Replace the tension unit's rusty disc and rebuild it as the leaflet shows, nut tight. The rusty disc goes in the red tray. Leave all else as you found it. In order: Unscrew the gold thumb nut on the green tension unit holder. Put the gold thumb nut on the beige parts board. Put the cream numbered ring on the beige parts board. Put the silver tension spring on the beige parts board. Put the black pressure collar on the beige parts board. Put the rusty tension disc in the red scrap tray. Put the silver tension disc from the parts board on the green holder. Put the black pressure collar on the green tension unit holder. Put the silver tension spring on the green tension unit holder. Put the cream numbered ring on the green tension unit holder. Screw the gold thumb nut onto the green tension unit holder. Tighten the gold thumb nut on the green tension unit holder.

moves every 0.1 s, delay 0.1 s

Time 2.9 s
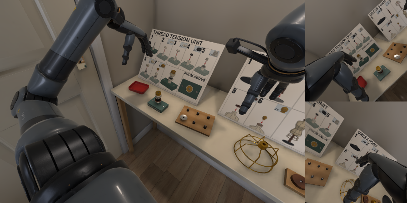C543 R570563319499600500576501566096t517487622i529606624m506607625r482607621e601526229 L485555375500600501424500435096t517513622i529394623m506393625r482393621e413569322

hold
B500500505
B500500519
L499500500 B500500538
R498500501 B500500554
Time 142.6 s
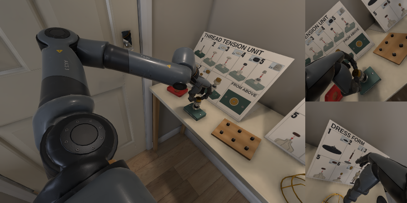C543 R628564287499600501598500521096t517487622i529606623m506607625r482607621e611529193 L550598362500600500408500462010t517472607i525436609m506455563r486457556e439536340

L500501500500538500500
L499501500499538500500
L499501499499543500500
L499501499500547500500e531509513
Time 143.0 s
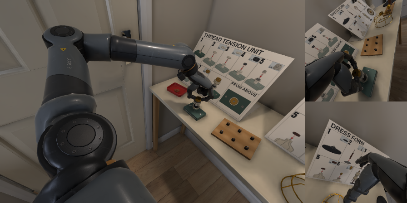C543 R628563287499600501598500521096t517487622i529606623m506607625r482607621e611529193 L550598362500600500402500518010t518472607i525436609m506455563r486457556e444535342

L499501499500550500500
L499500499499550500500t501495498i499507497
L498500500499542500500t501498499i500503499
L498500500500531500500t500501500i500499500
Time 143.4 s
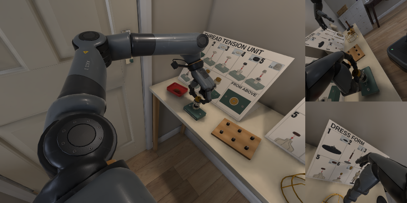C543 R628563287499600501598500521096t517487622i529606623m506607625r482607621e611529193 L551598361500600500439500579010t517472607i526436609m506455563r486457556e459541347

L498500500500517500500i500499500
L499500501500506500500t500502500i500498500
Lt500503501i500498500
L500500500t500503500
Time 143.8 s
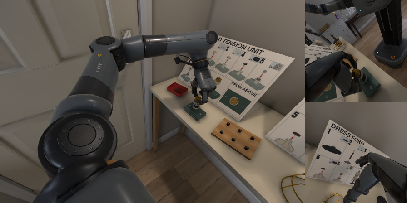C543 R628563287499600501598500521096t517487622i529606623m506607625r482607621e611529193 L550598361501600499465501594012t517473607i526434609m506455563r486457556e467543349

hold
Lt500504500i500496500m500501504r500501503
Lm500500506r500502506
Lm500500506r500502508
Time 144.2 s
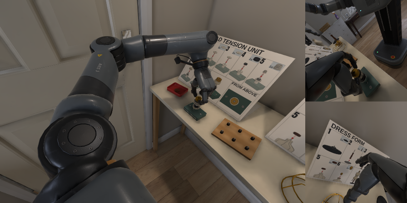C543 R628563287499600501598500521096t517487622i529606623m506607625r482607621e611529193 L550598361500600500465501594018t517477607i526430609m506456565r487458558e467543348

Lm500500506r500501506
L502500500501490500500m500501505r500501504e493494499
L504500499501478501500m500501504
L502500499500463501500r500500502
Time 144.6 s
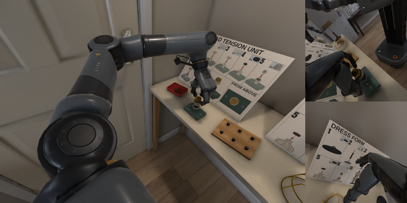C543 R628563287499600501598501521096t517487622i529606623m506607625r482607621e611529193 L551598361500600500455500589020t517479608i526428609m506456573r487460565e465543348

L500501501500450500500
L499500501501448499500m500500501
L498500500501453499500e466484486
L499499500500456500500
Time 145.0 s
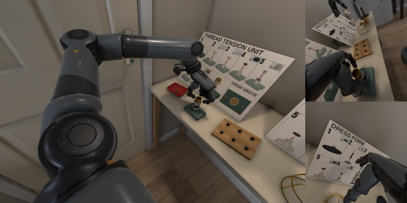C543 R628563287499600501598500521096t517487622i529606623m506607625r482607621e612529193 L551598362499600501408499539020t517479608i526428609m506456574r487460567e451538345

L499499500500459500500
L499500500501461499500
L499500500501461499500
L499500499500460500500
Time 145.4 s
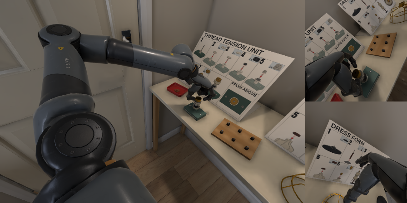C543 R628563287499600501598501521096t517487622i529606623m506607625r482607621e611529193 L551598362500600500402500478020t517479608i526428609m506456575r487460567e441534340

L499500500501460500500
L500500500501456500500
L499500500501449500500
L498500500501444501500e536506515
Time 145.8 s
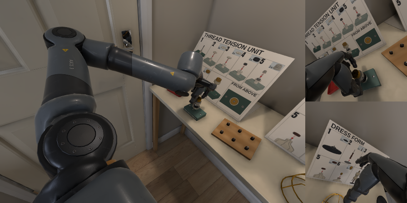C543 R628563287499600501598500521096t517487622i529606623m506607625r482607621e611529193 L550598362500600499436499423020t517479608i526428609m506456575r487460567e442536341

L499500500501442501500
L499500499501442501500e552503512
L499500499501442502500
L499499499501448502500t501498500i500502499
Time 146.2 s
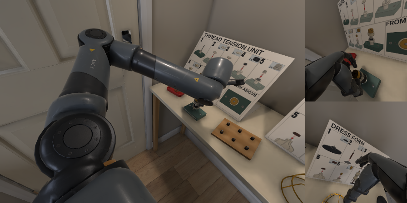C543 R628563287499600500598500521096t517487622i529606623m506607625r482607621e611529193 L550598362502600500518499402020t517479608i526428609m506456575r487460567e460538347

L500500498500460502500t501496499i500504498m500500498r500500498e537496500
L500500498500474502500t500499500i500501500m500499500r500500499e525487497
L499499499500488501500m500500501r500500501
Lm500500501r500500501
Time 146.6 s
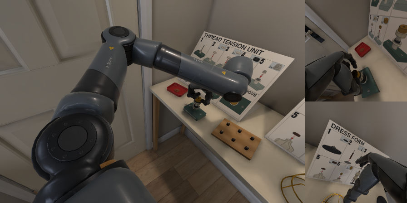C543 R628563287499600501598500521096t517487622i529606623m506607625r482607621e611529193 L550598361501600501565500424017t517477607i526431608m506456574r487460566e476537347

hold
hold
L500500498500500501500t500499500i500501500
Lt501496499i500504499m500500498r500500499e503493498
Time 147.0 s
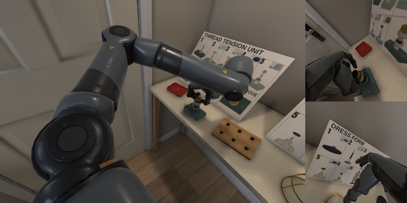C543 R628563287499600501598500521096t517487622i529606623m506607625r482607621e611529193 L549598361500600500565500424019t517478608i526430609m506456575r487460567e477536347

Lt501494498i500506498m500500497r500500497
L499499499t501493498i500506497m500500497
Lt500494498i499505498m500500497r500500497
Lt500494499m500500497r500500497
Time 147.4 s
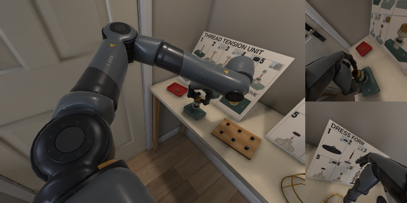C543 R628563287499600501598501521096t517487622i529606623m506607625r482607621e611529193 L549598360500600500565500424012t518474607i526436607m506456572r487460564e477534347

Li500503500m500500497r500500497
L499499501499502500500t501494499i500504500m500500497r500500497
L499500501499512500500t501493498m500500497r500500497
L499500501500525499500i500505499m500500497
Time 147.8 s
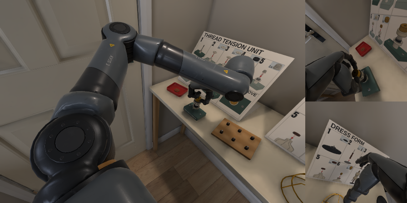C543 R628563287499600501598501521096t517487622i529606623m506607625r482607621e611529193 L549598360500600500562500422011t518473608i526436608m506456568r487460560e477534347

L499500501500540499500t501492497m500500497r500499498
L499501502499552499500m500500497r500499498
L499501502499556499500i500506498m500499498e448497492
L499501501499558499500r500499499
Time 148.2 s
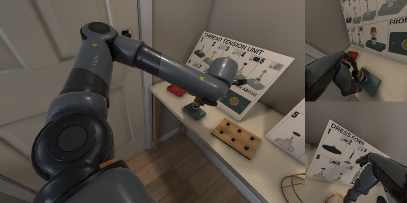C543 R628563287499600501598501521096t517487622i529606623m506607625r482607621e611529193 L550598361500600500503500400010t517473607i526436608m506456564r487459557e464534347

L500501501499558499500
L500501501499557499500
L500500501499552499500
L500501501500545499500
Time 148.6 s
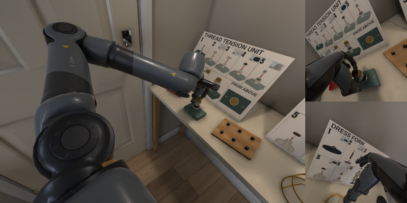C543 R628563287499600501598501521096t517487622i529606623m506607625r482607621e611529193 L550598362499600500427499432011t517472607i526436608m506455564r487458557e444533341

L501501501500542499500
L500501501499539500500
L500501501499539500500e510495503
L501501501499539500500
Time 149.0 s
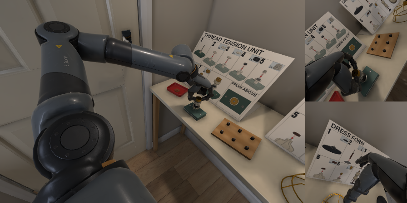C543 R628563287499600501598500521096t517487622i529606623m506607625r482607621e611529193 L550598362499600500401499488011t517472607i526436608m506455564r487458557e441532340

L501501501499540500500e521507511
L501500500499542499500e522516513
L501500500499547499500
L501500500499553500500
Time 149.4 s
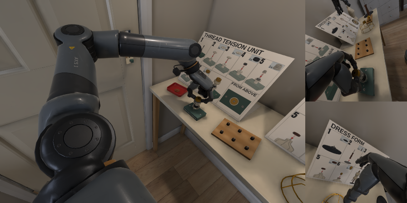C543 R628563287499600501598500521096t517487622i529606623m506607625r482607621e611529193 L551598361500600501412500548010t518472607i526436609m506455564r487458557e449535343

L502500500499550500500t501497499i500504498
L501500500499539500500t500501500i500501500
L501500500499525500500i500499500
L501500500500511500500t499502500i500499500
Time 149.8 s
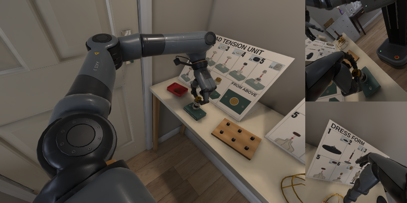C543 R628563287499600501598500521096t517487622i529606623m506607625r482607621e611529193 L551598361500600500460500592012t518473608i526435609m506455564r487458557e465542348

L500500500500503500500t499503500i500498500
Li500498500
hold
L501501500500494501500t500504500i500495500m500501502r500501502
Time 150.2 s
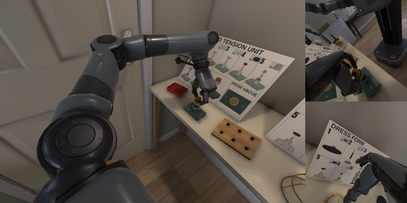C543 R628563287499600501598500521096t517487622i529606623m506607625r482607621e611529193 L551598361500600500465500594016t517476607i526433609m506455564r487458557e468542348

L501501500500482501500m500500506r500501505
L501500500501467500500m500500506r500502506e471489495
L499499500501453500500m500500506r500501506
L498499500501448500500m500500505r500501505
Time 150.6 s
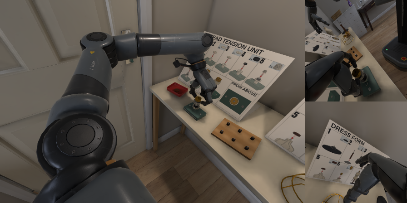C543 R628563287499600500598501521096t517487622i529606623m506607625r482607621e611529193 L552598361499600500434499575021t517479607i526428609m506455569r487460562e461540347

L498500500500451500500m500501504
L499500501500455500500m500500503r500500502
L500500500501458500500
L499499499501460499500m500500501
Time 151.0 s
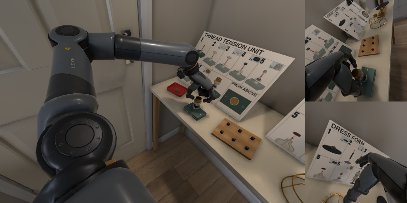C543 R628563287499600501598501521096t517487622i529606623m506607625r482607621e611529193 L551598362498600499401498512021t517479607i526428609m506456574r487460566e446535342

L499499499501461499500
L499499499501461499500
L499500499501460500500e502500501
L499500500501457500500t500499500
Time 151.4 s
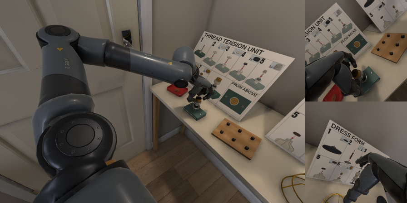C543 R628563287499600501598501521096t517487622i529606623m506607625r482607621e611529193 L550598362499600499411499454021t517479607i526428609m506456575r487460567e440534340

L500500499501451501500t500497499i500503499m500500499
L499500499501445501500t500497500i500503500m500501500
L499499500502443501500t500499500i500501500m500500499e544505515
L500500500502442501500t501497499i500503499m500500498r500500498
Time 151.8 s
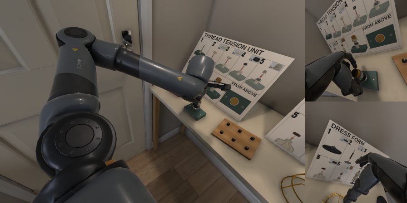C543 R628563287499600501598500521096t517487622i529606623m506607625r482607621e611529193 L550598361500600499467499405017t517477607i526430609m506457575r487460567e448536344

L500499498501442502500t500501500i500501500m500499500r500499500
L500499498501446502500t500499500i500503500m500500499r500500499e552503505
L500500498501458502500t500496500i500505499m500500497r500500497
L500500498500472502500t500494499i499506498r500500497e527493498
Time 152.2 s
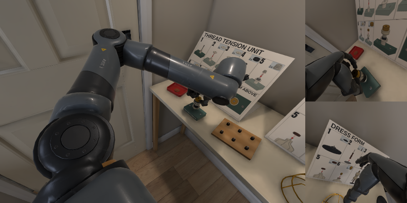C543 R628563287499600501598500521096t517487622i529606623m506607625r482607621e611529193 L550598361501600500547500412016t517476607i526433608m506456573r487460566e469538348

L499500499500484502500t500499501i500501501m500500502r500500502
L500499500500495501500i500499501e507488497
L500499500499510500500t501499500i500501500m500500502r500500502
L499500500499525500500t501495498i500505498m500500497r500500497
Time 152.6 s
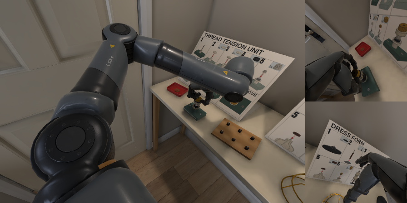C543 R628563287499600501598500521096t517487622i529606623m506607625r482607621e611529193 L550598360500600500562500421013t517474608i526435609m506456574r487460566e477535347

L499501501500541500500t501493497i500507497r500500497e466496499
L500500501499553499500m500500497r500500497
L500499501499558499500t500493498m500500497r500500497
L500499501499558499500i500506498m500500497
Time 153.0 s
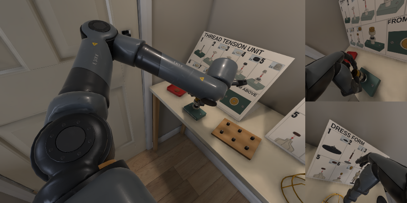C543 R628563287499600501598501521096t517487622i529606623m506607625r482607621e611529193 L550598361499600499501499400010t517473607i525437608m506456570r487460563e464533346

L501500501499558499500m500500497r500500497
L501500501499557498500t501494498m500500497r500500497
L501500501500551498500
L501500501500545498500m500500497r500499498
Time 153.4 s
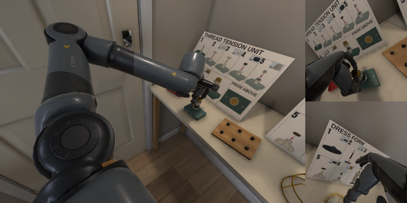C543 R628563287499600501598500521096t517487622i529606623m506607625r482607621e611529193 L550598361499600499425499433010t517472607i525437608m506456566r487460559e444533341

L501500501499541499500
L501500502499539500500
L502500502499539500500m500499499r500499499
L502500502499539499500
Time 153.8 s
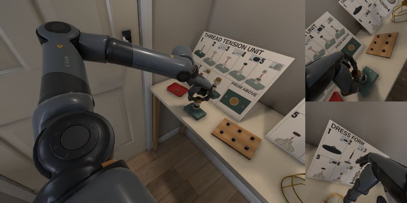C542 R628563287499600501598500521096t517487622i529606623m506607625r482607621e611529194 L551598362499600500401499489010t517472607i525437608m506456564r487459558e441532340

L502500501499541499500
L503500501499543499500
L503500500499547499500
L503500500499553499500r500499499
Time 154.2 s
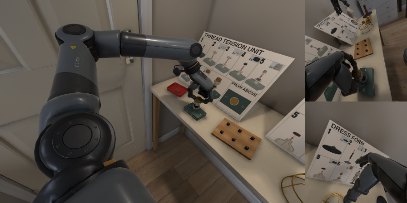C543 R628563287500600501598500521096t517487622i529606623m506607625r482607621e611529193 L551598361500600500413499550010t518472607i525437608m506455563r487458557e450535344

L503499500499549500500t500497499i500503499
L503499500499538500500t500501500i500501500r500501500
L502500500499524500500i500499500r500501501
L502500500499510500500t499502500i500499500
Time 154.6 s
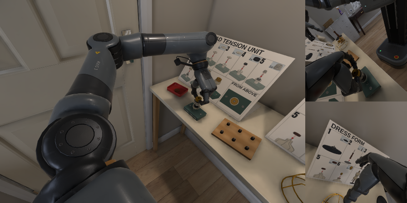C543 R628563287500600501598500521096t517487622i529606623m506607625r482607621e611529193 L551598361500600500461500592012t518473608i526436609m506455563r487458556e465541348

Lt499502500i500498500
Lt499503500i500498499
Lt500501500i500500499
L500499500500493501500t500504500i500495500m500501503r500501502
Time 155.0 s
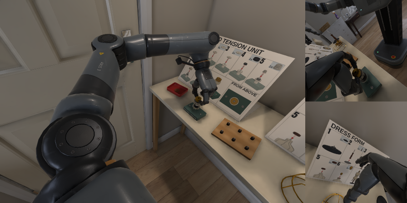C543 R628563287499600501598500521096t517487622i529606623m506607625r482607621e611529193 L552598361500600499465501594016t518476608i526433608m506455563r487458557e468542348

L499499500501481501500m500501507r500501505
L498499501501466501500m500502507r500501505
L498499501501452500500i500498500m500500506r500501506e458483490
L498500501501448500500m500500505r500501505
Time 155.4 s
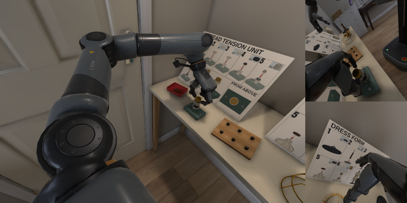C543 R628563287499600501598501521096t517487622i529606623m506607625r482607621e611529193 L551598361498600500432499574020t518479608i526429609m506457570r487459562e461540347

L498499500500452499500
L499500500501455499500r500500502
L499500500501458500500
L499499499500460500500
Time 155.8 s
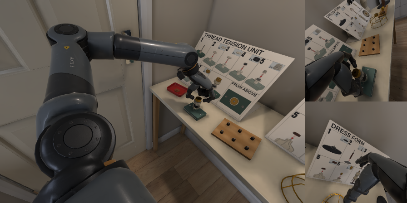C543 R628563287499600501598501521096t517487622i529606623m506607625r482607621e611529193 L551598362498600500401498511021t518480608i526428608m506457574r487460566e445534342

L500499499501461499500
L500500499501461499500
L499500499501460500500
L498500499501457500500t500499500
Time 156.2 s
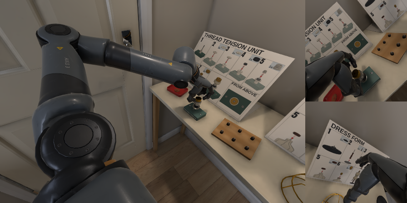C543 R628563287499600501598501521096t517487622i529606623m506607625r482607621e611529193 L550598362499600499412499453021t518480608i526428609m506457574r487460567e440534340

L499500499501450500500t500497500i500502500r500500499e522503510
L499500499501444501500i500503500r500499500
L500500499501442501500t500499500i500501500
L500500499501442501500t500501500r500500501e552504513
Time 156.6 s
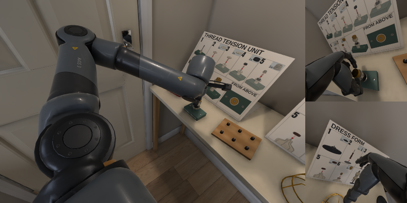C543 R628563287500600501598500521096t517487622i529606623m506607625r482607621e611529193 L550598361500600499470499405017t518477608i526430608m506457574r487460566e449535344

L499500499501443502500t500501500i500501500
L499499498501447503500t500498499i500503499m500500499r500500499
L500499498501460502500t500497500i500503500m500499501r500500499e538500501
L500500498500473502500t500494500i500504501r500501500e527489497
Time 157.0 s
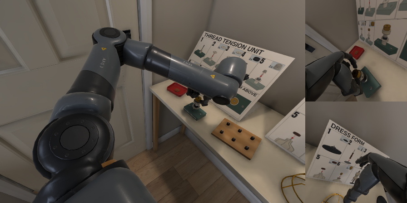C543 R628563287499600501598500521096t517487622i529606623m506607625r482607621e611529193 L549598360501600500548499412016t518477607i526432608m506457574r487460566e470538348

L500500499500485502500t500496500i500504501m500500501r500500501
L500499499500496501500t500499500i500504500e505492498
L499500500500511500500t500502500i500501500e493490498
L499500501499527500500t500500499i500502499m500500499r500500499
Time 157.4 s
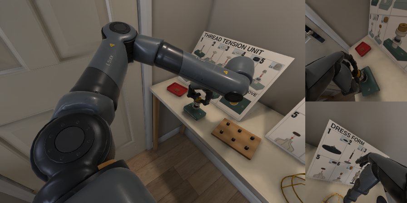C543 R628563287499600501598501521096t517487622i529606623m506607625r482607621e611529193 L550598360500600500562500421012t517474608i526436609m506456575r487460567e477534347

L500500501499543500500t501497499i500504498m500500497r500500497
L500500501499553499500t501494498i500506497
L500500501499558499500m500500497r500500497
L500500500499558499500t500493498i500507497m500500497r500500497
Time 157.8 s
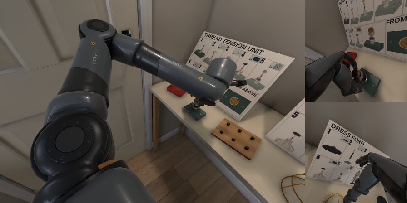C543 R628563287499600501598501521096t517487622i529606623m506607625r482607621e611529193 L550598361499600500499499400011t518473607i525437608m506456572r487460564e463533346

L500500500499558499500m500500497r500500497
L501500500499556499500t500494498m500500497r500500497
L501500501499550498500m500500497r500500497
L501500501499544498500
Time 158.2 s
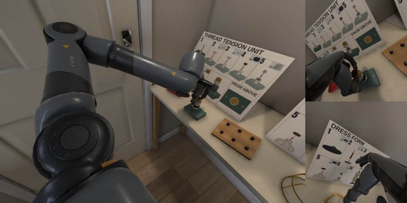C543 R628563287499600501598501521096t517487622i529606623m506607625r482607621e611529193 L550598361498600500424499435010t517473607i525437608m506456569r487460561e444533341

L501500501499540499500m500500497r500499497
L501500501499538500500e506494501
L501500502499537500500
L501500502499538499500m500499498r500499499
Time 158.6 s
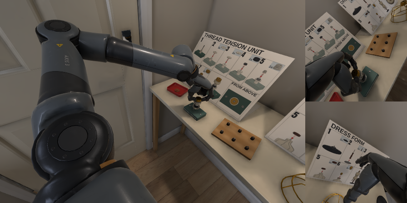C543 R628563287499600501598500521096t517487622i529606623m506607625r482607621e611529193 L551598362499600500400499490010t517473607i525437609m506456565r487459557e441532340

L502500501499540499500e519511511
L503500501499542500500e524519514
L503500500498547500500
L503500500498553499500i499507497r500499500
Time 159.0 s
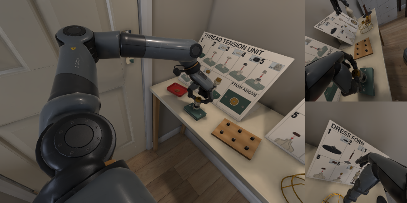C543 R628563287500600501598500521096t517487622i529606623m506607625r482607621e612529193 L551599361499600501413499550011t518473607i525436609m506455564r487458557e449536344

L503500500498549499500t500497499i500503499
L502500500499538500500t500501500i500500499r500501500
L502499500499523500500i500499500r500501500
L502499500499510501500t499502500i500498500
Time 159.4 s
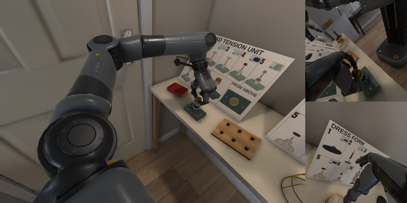C543 R628563287499600501598500521096t517487622i529606623m506607625r482607621e611529193 L551599361500600500461500592012t518473607i526435609m506455564r487458557e465543348

Lt499503500i500498500
L501500499500500500500i500498500
Lt500502500
Lt500499500i500499500m500501504r500501503
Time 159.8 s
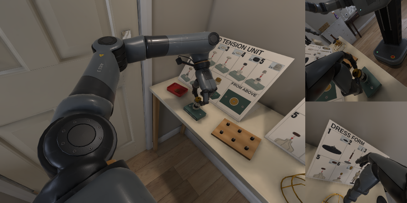C543 R628563287499600501598500521096t517487622i529606623m506607625r482607621e611529193 L552599361500600500465500594016t517476607i526433609m506455564r487458557e468543349

L500499500500492501500t500503500i500495500m500500506r500501505
L500500500500480501500m500500506r500501507
L499500501500466500500m500500506r500501506e470489495
L498500501501452500500m500501505r500500505
